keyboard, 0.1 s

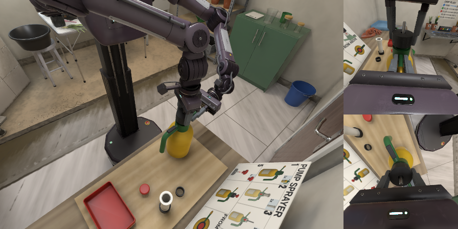R 76 477 405, 0 100 0, -35 0 94, 56. L 114 517 439, -71 25 -66, -68 0 73, 16. Base. Camera 729, 5 76 65, 100 -7 0

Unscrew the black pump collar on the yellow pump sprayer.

R> a1 s1 q12 x12 L> x15
